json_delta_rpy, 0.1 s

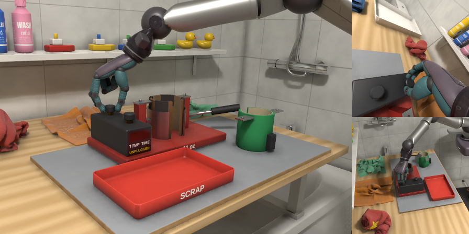R 635 447 124, 0 0 -100, 57 82 0, 22, tips 15 28 124, 24 64 125, 6 65 125, -10 42 56, -22 42 51. Camera -112 792 324, 78 -57 -26, -59 -81 4

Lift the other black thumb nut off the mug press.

{"arm": {"grip": 0.24, "thumb": {"thumb_x": 0.0, "thumb_y": -4.2, "thumb_z": 0.5}, "index": {"index_x": 0.1, "index_y": 2.7, "index_z": 0.4}, "middle": {"middle_x": 0.0, "middle_y": 2.6, "middle_z": 0.5}}}
